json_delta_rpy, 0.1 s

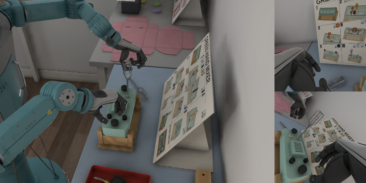R 532 -193 167, 17 12 -98, 79 57 21, 32, tips 15 23 124, 24 70 125, 7 70 125. L 606 105 115, 13 -37 -92, -89 -44 5, 11, tips 17 -29 106, 17 -66 107, 7 -44 74. Base. Camera 603 -784 768, 1 76 -65, 100 -2 -1

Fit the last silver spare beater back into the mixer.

{"left": {"position": {"x": 3.2, "y": 6.3, "z": -13.1}, "rotation": {"roll": 4.7, "pitch": 2.0, "yaw": 0.5}}}
